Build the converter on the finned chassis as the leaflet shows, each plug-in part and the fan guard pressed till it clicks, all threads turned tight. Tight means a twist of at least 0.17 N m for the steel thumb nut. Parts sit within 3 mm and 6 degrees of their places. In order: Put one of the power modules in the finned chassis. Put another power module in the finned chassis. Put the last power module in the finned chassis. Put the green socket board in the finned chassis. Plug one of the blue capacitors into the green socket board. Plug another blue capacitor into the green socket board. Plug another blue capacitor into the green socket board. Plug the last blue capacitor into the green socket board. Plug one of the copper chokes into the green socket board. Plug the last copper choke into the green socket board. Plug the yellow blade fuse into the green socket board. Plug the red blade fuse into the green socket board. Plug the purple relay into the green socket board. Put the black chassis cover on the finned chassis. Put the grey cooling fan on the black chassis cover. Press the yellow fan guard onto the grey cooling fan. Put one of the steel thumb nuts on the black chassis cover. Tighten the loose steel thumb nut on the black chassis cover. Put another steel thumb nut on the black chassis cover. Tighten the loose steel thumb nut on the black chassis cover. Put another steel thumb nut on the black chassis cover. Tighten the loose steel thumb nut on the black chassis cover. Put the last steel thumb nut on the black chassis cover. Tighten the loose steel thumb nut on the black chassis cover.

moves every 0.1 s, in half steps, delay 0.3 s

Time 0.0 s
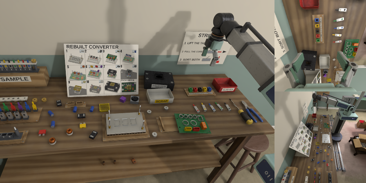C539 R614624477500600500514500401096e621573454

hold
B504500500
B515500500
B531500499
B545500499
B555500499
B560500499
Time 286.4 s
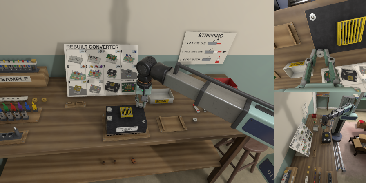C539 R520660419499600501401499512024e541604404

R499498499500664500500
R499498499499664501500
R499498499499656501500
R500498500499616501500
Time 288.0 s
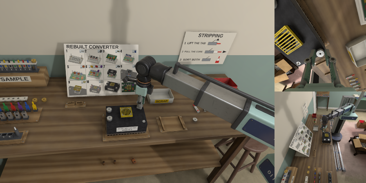C539 R520660419501600501538499592029e540604404

R500500500500364500500
R500500500500346500500
R500500500500338500500
R500500500500336500500
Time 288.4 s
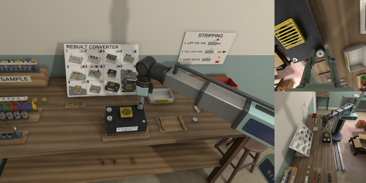C539 R520660419500600501511499599029e540604404

R500500500500336500500
R500500500500336500500
R500500500500336500500
R500500500500334500500
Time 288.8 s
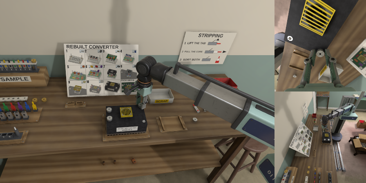C539 R520660419500600501440499580029e540604404

R500502500500334500500
R500502500500334500500
R500502500500336500500
R500500500500336500500
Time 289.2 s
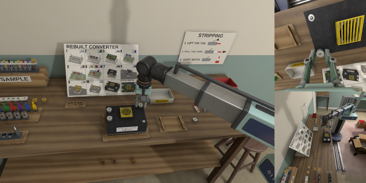C539 R520660419499600500400499493029e541604404

R500500500500336500500
R500500500501334499500
R500500500500334500500
R500500500500334500500
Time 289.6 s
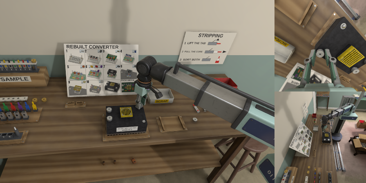C539 R520660419499600499442499418029e541604404

R500500500500336500500
R500500500500336500500
R500500500500336500500
R500500500500334500500
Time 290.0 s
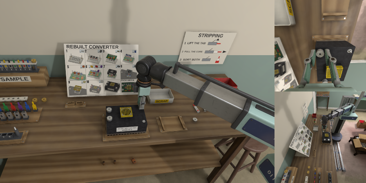C539 R520660419500600499527499404029e540604405

R500500500500334500500
R500500500500334500500
R500500500500334500500
R500500500500344500500
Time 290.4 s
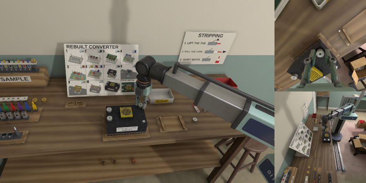C539 R520660419501600499592499460029e540604405

R500500500500384500500
R500500500500432500471
hold
hold
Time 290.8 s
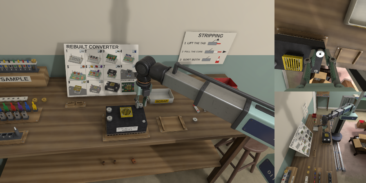C539 R520660419501600500590499544029e540604404

hold
R500500500500508500500
R500500500500550500500
R500500500500598500500
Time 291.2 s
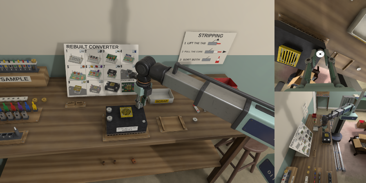C539 R520660419501600500579499561024e540604404

R500500500500636500500
R500500500500654500500
R500500500500660500500
R500500500500664500500
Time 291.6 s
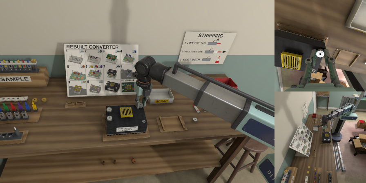C539 R520660419501600500590499544024e539604404

R500500500500664500500
R500500500500666500500
R500500500500666500500
R501500499500666500500
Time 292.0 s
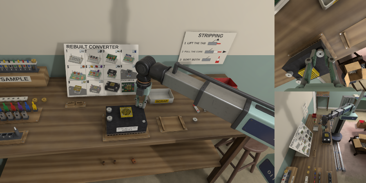C539 R520660419501600499588499453024e540604405

R501500499500666500500
R501500499500664500500
R501500499500664500500
R501500499500664500500
